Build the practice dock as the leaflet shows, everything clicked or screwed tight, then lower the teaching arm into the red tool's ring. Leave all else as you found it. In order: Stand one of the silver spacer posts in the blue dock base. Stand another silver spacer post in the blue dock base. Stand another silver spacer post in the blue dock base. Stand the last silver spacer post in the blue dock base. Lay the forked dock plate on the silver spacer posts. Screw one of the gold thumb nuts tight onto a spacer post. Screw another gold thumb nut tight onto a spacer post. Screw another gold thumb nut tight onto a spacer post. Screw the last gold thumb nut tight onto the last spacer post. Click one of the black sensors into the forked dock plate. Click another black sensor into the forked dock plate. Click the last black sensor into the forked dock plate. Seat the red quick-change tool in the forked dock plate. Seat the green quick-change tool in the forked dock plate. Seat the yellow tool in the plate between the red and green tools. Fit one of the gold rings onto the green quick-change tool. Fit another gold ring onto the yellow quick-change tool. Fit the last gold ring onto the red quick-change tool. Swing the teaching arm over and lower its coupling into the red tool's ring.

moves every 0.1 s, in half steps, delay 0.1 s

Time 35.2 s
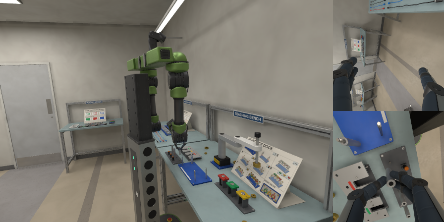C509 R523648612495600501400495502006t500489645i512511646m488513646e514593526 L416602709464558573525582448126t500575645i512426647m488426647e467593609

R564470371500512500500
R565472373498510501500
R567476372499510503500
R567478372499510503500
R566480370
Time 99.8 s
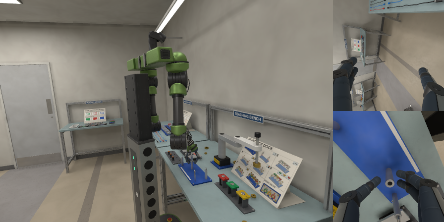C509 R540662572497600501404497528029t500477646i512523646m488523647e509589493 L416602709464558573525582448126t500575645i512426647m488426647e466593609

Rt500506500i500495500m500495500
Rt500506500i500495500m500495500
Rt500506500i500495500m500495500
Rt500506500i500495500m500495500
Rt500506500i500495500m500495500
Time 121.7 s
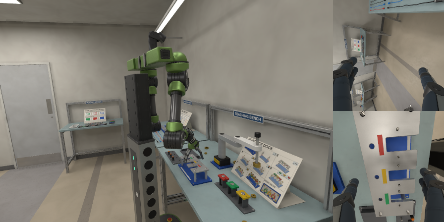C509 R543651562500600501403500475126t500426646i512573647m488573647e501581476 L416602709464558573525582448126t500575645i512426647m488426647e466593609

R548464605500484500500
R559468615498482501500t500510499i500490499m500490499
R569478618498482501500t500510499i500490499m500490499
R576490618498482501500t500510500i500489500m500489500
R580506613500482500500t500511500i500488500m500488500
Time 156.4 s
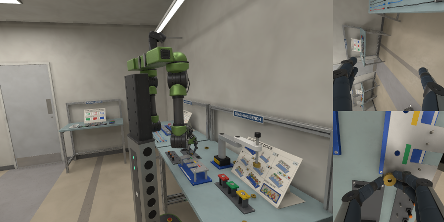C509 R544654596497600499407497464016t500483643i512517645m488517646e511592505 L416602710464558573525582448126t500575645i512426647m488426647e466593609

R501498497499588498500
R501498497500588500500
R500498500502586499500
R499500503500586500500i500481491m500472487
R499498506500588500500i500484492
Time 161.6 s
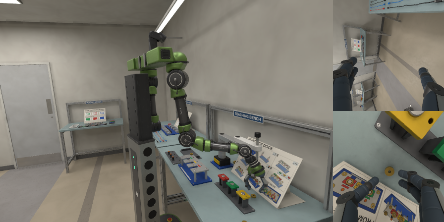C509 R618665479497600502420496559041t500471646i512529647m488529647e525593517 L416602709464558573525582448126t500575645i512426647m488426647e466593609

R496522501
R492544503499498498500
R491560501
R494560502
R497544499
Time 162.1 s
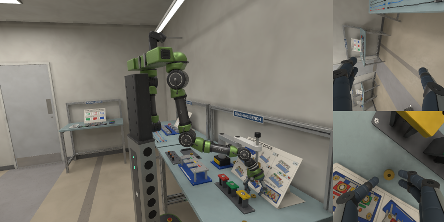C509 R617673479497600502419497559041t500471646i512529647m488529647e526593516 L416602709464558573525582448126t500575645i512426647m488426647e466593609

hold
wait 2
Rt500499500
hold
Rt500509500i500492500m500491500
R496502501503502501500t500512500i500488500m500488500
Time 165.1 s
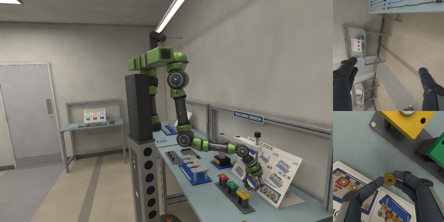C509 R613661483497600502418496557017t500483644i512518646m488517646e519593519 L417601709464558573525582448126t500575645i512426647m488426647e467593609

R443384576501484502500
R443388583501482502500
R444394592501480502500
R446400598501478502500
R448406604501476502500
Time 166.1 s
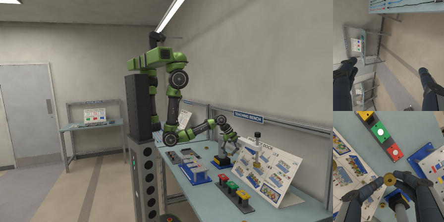C509 R594623520496600501405496531017t500483644i512518646m488517646e497592520 L416602709464558573525582448126t500575645i512426647m488426647e467593609

R446446627501462502500
R446452629501460502500
R442460632501458502500
R441468633502456503500
R436478633502452503500
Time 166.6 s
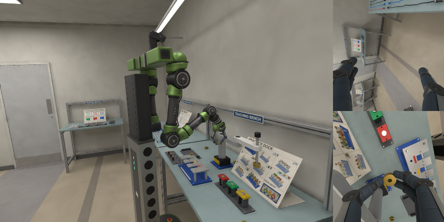C509 R582613548495600499400495501017t500483644i512518646m488517646e498592512 L416602709464558573525582448126t500575645i512426647m488426647e466593609

R434486630502450503500
R429496624502448503500
R427504616502448503500
R423514606502448503500t500516494i500484494m500483493
R420522599501448502500
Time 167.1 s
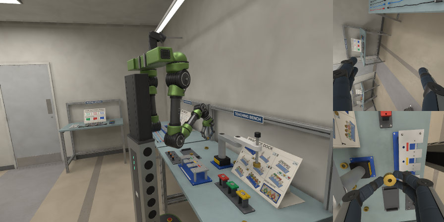C509 R569612572494600497406494467017t500483644i512518646m488517646e505592509 L416602710464558573525582448126t500575645i512426647m488426647e466593609

R416530587501448502500
R412538577501448502500
R407548566502448503500
R400556556502448503500
R394566544501448502500
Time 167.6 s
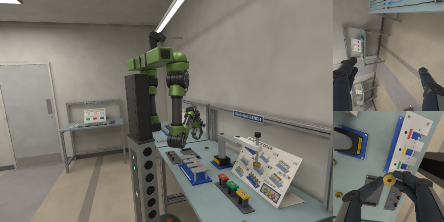C509 R551619588495600495423493436017t500482644i512517646m488517646e508592505 L416602710464558573525582448126t500575645i512426647m488426647e466593609

R389574532501448502500
R386584518501450502500
R388592506501454502500
R400602496501460502500
R417604489501468502500
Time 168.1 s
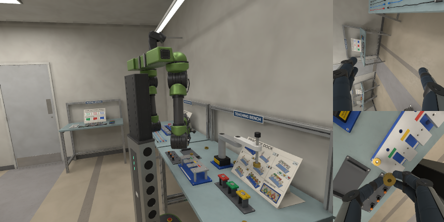C509 R530636592497600493448493415017t500482644i512517646m488517646e511590496 L416602710464558573525582448126t500575645i512426647m488426647e466593609

R444596490
R467582491501490502500
R485554496501496502500t500517493m500485494
R493530497
hold
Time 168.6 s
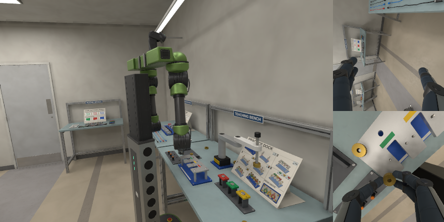C509 R523650591497600493456493411017t500482644i512517646m488517646e514589493 L416602709464558573525582448126t500575645i512426647m488426647e466593609

hold
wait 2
R501504497503500501500
R499508498504500499500
R499512498
R499512498502506499500
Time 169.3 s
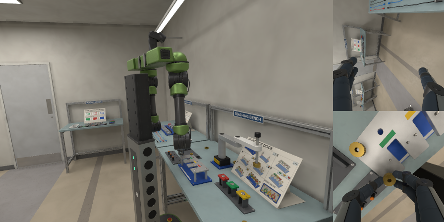C509 R523651591497600495456494411017t500482644i512517646m488517646e513589492 L416602709464558573525582448126t500575645i512426647m488426647e466593609

R501510497502542499500
R502506496500584500500
R502502496500618500500
R502502496499632498500
R502502496499638498500
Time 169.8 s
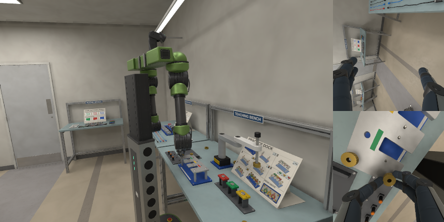C509 R523653591495600497422494437017t500482644i512517645m488517646e516590496 L416602709464558573525582448126t500575645i512426647m488426647e466593609

R502502496499632498500
R502502496499598498500
R501502497499556498500
hold
hold
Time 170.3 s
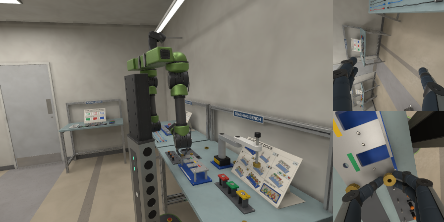C509 R523653590495600501400495502017t500482644i512517646m488517646e516592504 L416602710464558573525582448126t500575645i512426647m488426647e466593609

hold
hold
R499504498498500497500t500509497i500492497m500492497
R493504500498500494500t500501500i500499500m500499500
R478504507498498494500t500498500i500501500m500501500
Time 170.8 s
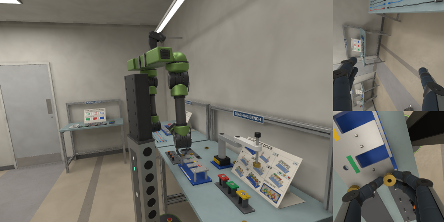C509 R523653590496600501400496504019t500482644i512518646m488517646e516592505 L416602709464558573525582448126t500575645i512426647m488426647e466593609

R466502514t500498500i500503500m500503500
R466502504500494500500t500498499i500504500m500504500
R474502484t500501499i500505500m500505500
R483502465499494503500t500505498i500503500m500503500
R494502456499494503500t500509498
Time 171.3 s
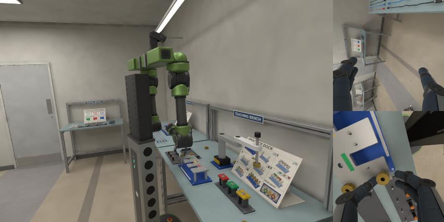C509 R519653590498600501400498502037t500468646i512522646m488522646e517592505 L417602710464558573525582448126t500575645i512426647m488426647e467593609

R524502464499494503500t500512498
R554504480498494501500t500514497
R555502506500494500500t500510498
R536502524t500501500i500501500m500502500
R516500538500496500500t500495502
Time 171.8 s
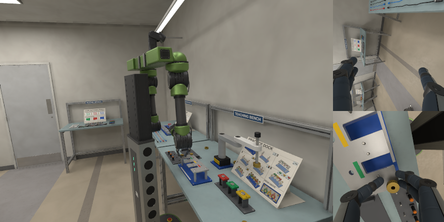C509 R525653587497600500400497498028t500482643i512523646m488531647e516591501 L416601709464558573526582448126t500575645i512426647m488426647e466593609

R502500542500496500500t500494502m500492499
R473500531500496500500m500489498
R444498517502496499500m500489498
R445498494502496499500t500499500i500493499m500493499
R462498473500494500500t500499500i500497500m500500501
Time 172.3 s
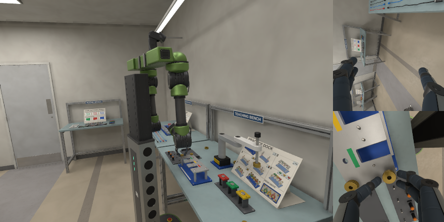C509 R520653592498600500400498495032t500474645i512524646m488521645e517592506 L416602710464558573525582448126t500575645i512426647m488426647e466593609

R485500457t500501500i500500501m500503501
R499502452498496501500t500506499
R528502464498496501500t500510498i500501500
R555502484500494500500t500510498
R554500509t500507499
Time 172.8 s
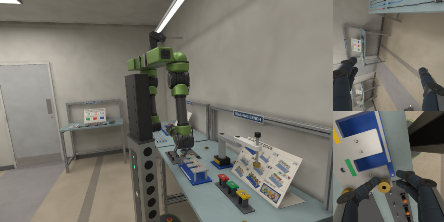C509 R522653586497600500400497492031t500476645i512524646m488524646e517591499 L416601709464558573525582448126t500575645i512426647m488426647e466593609

R534500528500496500500t500500501m500501500
R513500540500496500500t500497501
R498500543500496500500m500492499
R469500529502496499500m500489498
R441498514502496499500m500489498
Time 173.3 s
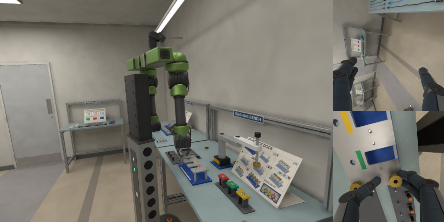C509 R525653592497600499401497488036t500475645i512529647m488527647e516592504 L416602709464558573525582448126t500575645i512426647m488426647e466593609

R444498490502496499500i500494499m500495499
R465498470500494500500m500501500
R488498457i500499501
R503502452498496501500t500506499i500500501
R531502467498496501500t500509498i500501500
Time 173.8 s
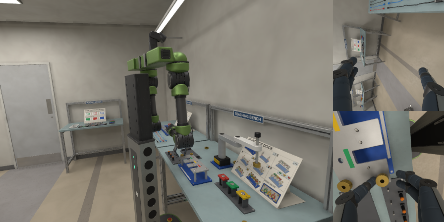C509 R519653588498600500401498485040t500467647i512524647m488524646e518591500 L417602710464558573525582448126t500575645i512426647m488426647e467593609

R557502488500496500500t500511498
R553500514500496500500
R533500531500496500500t500501500
R508500540500494500500t500498501m500498500
R495500542t500497501m500493499
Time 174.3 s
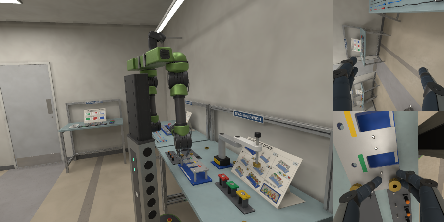C509 R526653589497600499402497482035t500476645i512525646m488533647e516591501 L416602709464558573526582448126t500575645i512426647m488426647e466593609

R466500525502496499500m500490498
R441498506502496499500m500489499
R445498484502496499500i500494500m500494500
R467498467500496500500i500497500m500500501
R492500457500496500500i500499500
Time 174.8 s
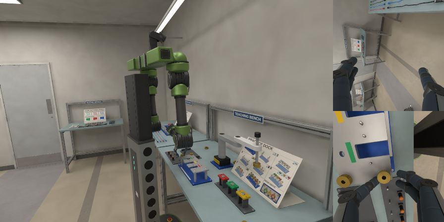C509 R519653591498600500402498479038t500469647i512525647m488522647e518592502 L416602710464558573525582448126t500575645i512426647m488426647e467593609

R507502454498496501500m500503500
R535502469498494501500t500509498
R556502493t500510498
R551500518501496502500
R530500533500496500500t500501500
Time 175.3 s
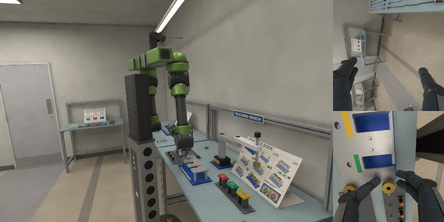C509 R525654587497600499403497476032t500476645i512525647m488527647e516591497 L416601709464558573525582448126t500575645i512426647m488426647e466593609

R507500542502496499500t500498501
R491500543502496499500m500493499
R463498523502496499500m500489498
R439498503502496499500t500498500m500489498
R448498480500496500500i500495499m500494499
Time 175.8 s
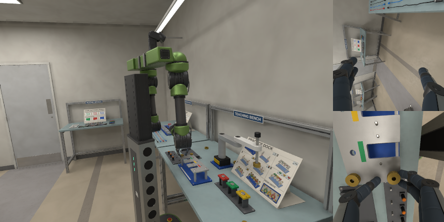C509 R522653592498600499404498473034t500474646i512527647m488524646e517592502 L416602709464558573525582448126t500575645i512426647m488426647e466593609

R471498464500494500500m500500501
R497498456m500502501
R510500454498496501500t500506499m500503500
R537502472498496501500t500509499
R557502498500496500500t500510498m500501500
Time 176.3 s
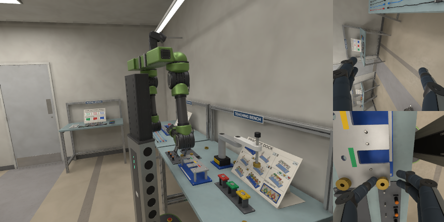C509 R521653586498600499405497469036t500471646i512525646m488525646e518590496 L416602710464558573525582448126t500575645i512426647m488426647e467593609

R552502523500496500500
R527500535500496500500t500501500
R502500542502494499500t500498500
R487500541t500498501m500492499
R463500520502496499500m500490498
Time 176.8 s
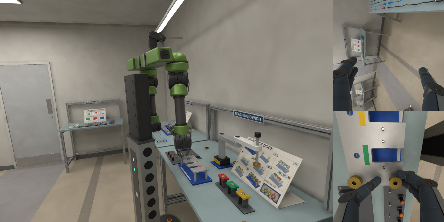C509 R526654591497600499406497466037t500475645i512528647m488531648e516591500 L416602709464558573525582448126t500575645i512426647m488426647e466593609

R441496499502496499500i500497500m500490498
R450498476500496500500i500495499m500496499
R472498463500496500500i500498500m500501500
R498500455500496500500
R509502453498496501500
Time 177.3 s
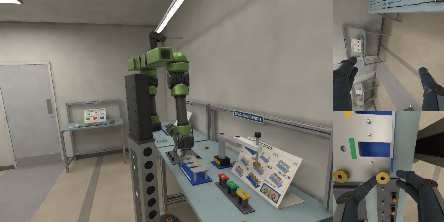C509 R519653589498600500407498463040t500467647i512525647m488524646e519591498 L416602710464558573525582448126t500575645i512426647m488426647e467593609

R507502461t500509498
Rt500510498
Rt500509498
hold
hold
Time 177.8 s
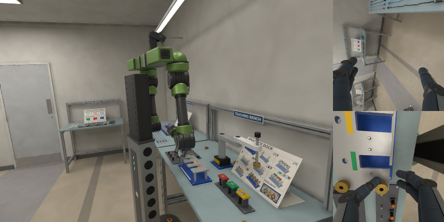C509 R520653584498600499407497462032t500475645i512525647m488525646e519589494 L416601709464558573525582448126t500575645i512426647m488426647e466593609

hold
R528500512500498500500
R553500524500496500500
R549500537t500501500
R524500539502494499500t500498501
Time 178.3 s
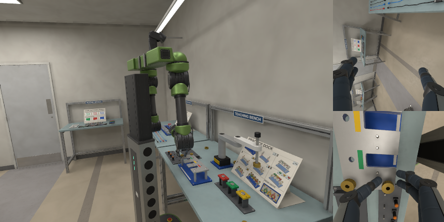C509 R526654587497600498408497461031t500478645i512525647m488527647e516590495 L416602709464558573525582448126t500575645i512426647m488426647e466593609

R499500542t500496501
R486500539502496499500m500492499
R461500517500496500500m500490499
R442498494m500490499
R450498473502496499500i500494499m500495499
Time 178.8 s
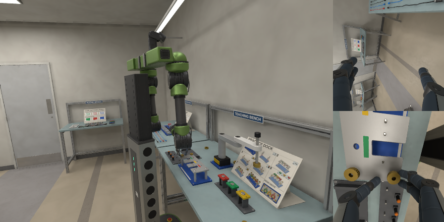C509 R522653592498600499409497458034t500474646i512527647m488524647e517591500 L416602709464558573525582448126t500575645i512426647m488426647e466593609

R476498458500496500500i500498499m500500499
R501500456500494500500m500502500
R516502455t500506499
R539502478500496500500t500509498
R558502506500496500500t500510498
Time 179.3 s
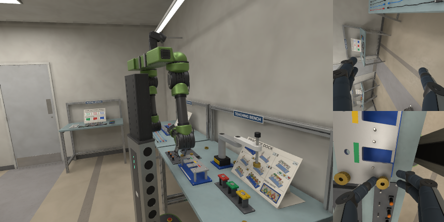C509 R521653586498600499411498455036t500471646i512525646m488524646e518589493 L416602710464558573525582448126t500575645i512426647m488426647e467593609

R548500530500496500500
R521500541500496500500t500501500
R495500542500496500500t500498501
R481500540502496499500m500492499
R460498513502496499500m500490498
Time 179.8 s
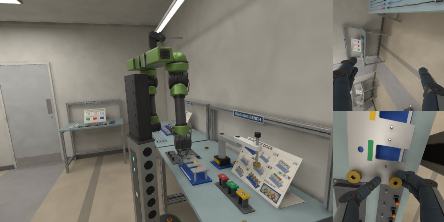C509 R526654592498600498412497452037t500475645i512528647m488531647e515591498 L416602709464558573525582448126t500575645i512426647m488426647e466593609

R443498488503496501500i500496500m500490498
R453498467500496500500t500499500m500495499
R479498459500494500500m500500501
R504500456m500502501
R519502458498496501500t500506499
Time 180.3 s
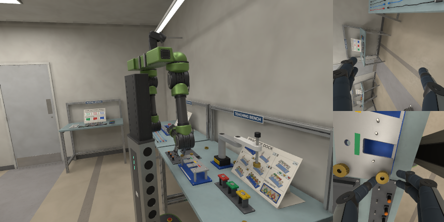C509 R519653589498600499414498449040t500467647i512525647m488523647e519590495 L416602710464558573525582448126t500575645i512426647m488426647e467593609

R541502482498496501500t500509498
R557502512t500510498m500501500
R544500533500496500500
R518500541500496500500t500501500
R492498542502494499500t500498501i500501500
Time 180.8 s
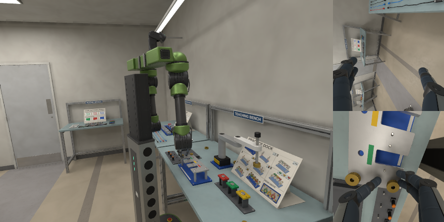C509 R527654589497600498415497447034t500476645i512525647m488531648e515590495 L416601709464558573525582448126t500575645i512426647m488426647e466593609

R477500537m500493499
R459498511502496499500m500490498
R443498484502496499500i500496499m500490498
R456498465500496500500i500494499m500495499
R482498456500496500500i500497500m500501500
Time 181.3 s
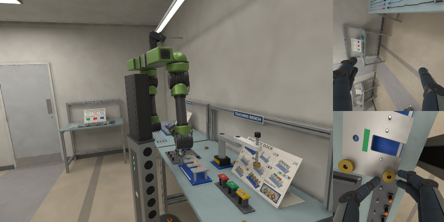C509 R519653591498600499417498444034t500473646i512525647m488523646e518590496 L416602710464558573525582448126t500575645i512426647m488426647e467593609

R508500458499496503500i500499500
R523502460498496501500
R540502485498496501500t500509498i500501500
R553502514500496500500t500510498
R540500538500496500500
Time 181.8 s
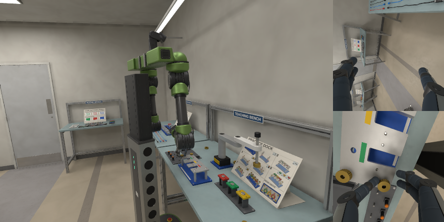C509 R524653586498600498419497441033t500474645i512525647m488525646e516589491 L416601709464558573525582448126t500575645i512426647m488426647e467593609

R515500543500494500500t500501500
R491500540t500498500
R476500536502494499500m500493499
R458498507m500490499
R445496480502496499500m500490499
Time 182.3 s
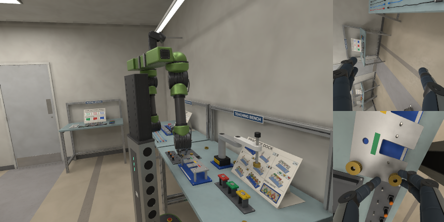C509 R524654593498600498421497438037t500474645i512530647m488527647e516591497 L416602709464558573525582448126t500575645i512426647m488426647e466593609

R458498461502496499500i500494499m500496500
R487500456500496500500i500497500m500501500
R511500459501496502500t500501500i500499500
R524502461498496501500t500506500
R541502486498496501500t500509499
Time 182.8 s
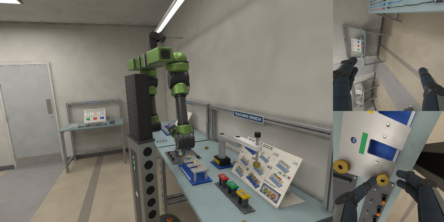C509 R521653587498600499423498436040t500468646i512525647m488525647e518588490 L416602710464558573525582448126t500575645i512426647m488426647e467593609

R552502520500496500500t500510499
R539500539500496500500t500507499
R512500545500496500500t500501500
R487500541500494500500t500498500
R472500534t500497500m500493499
